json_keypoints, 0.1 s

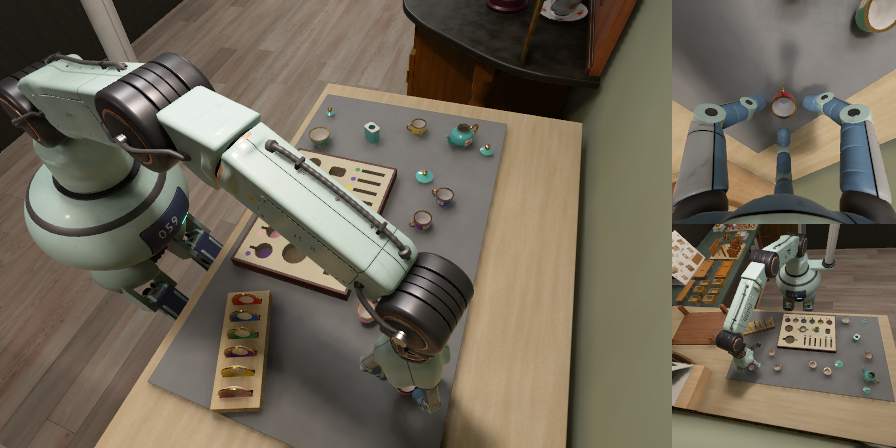R 646 -164 69, -2 1 -100, 95 32 -1, 48, tips 0 -32 147, 28 16 146, -28 16 147. Base. Camera 660 -344 682, -28 53 -80, 93 36 -8
{"arm": {"points": [648.1, -164.9, 189.3, 614.1, -174.7, 69.7, 678.3, -152.7, 69.0], "thumb": [0.0, -32.2, 146.6], "index": [27.6, 16.2, 146.2], "middle": [-27.6, 15.6, 146.7]}, "base": [0.0, 0.0, 0.000]}

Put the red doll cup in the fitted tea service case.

{"arm": {"points": [649.7, -165.5, 184.3, 615.8, -176.5, 64.8, 680.2, -153.7, 63.9], "thumb": [0.0, -32.5, 146.6], "index": [27.6, 16.4, 146.1], "middle": [-27.8, 15.6, 146.6]}}
